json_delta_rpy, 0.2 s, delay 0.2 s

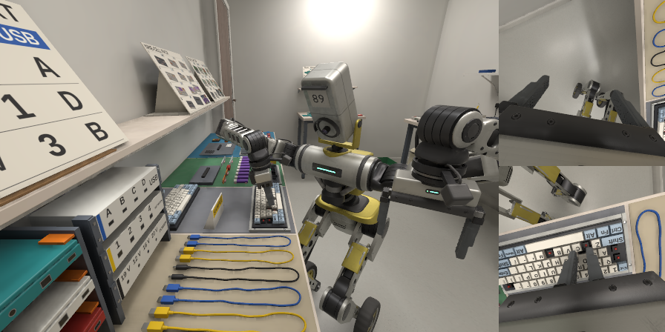R 346 -69 861, -16 18 -97, 73 68 0, 17. L 400 340 954, 0 0 -100, 19 -98 0, 110. Base. Camera 865 384 1239, -64 -68 -35, -72 69 -4

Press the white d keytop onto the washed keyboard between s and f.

{"right": {"position": {"x": -1.1, "y": 0.1, "z": -4.1}, "grip": 0.13}}
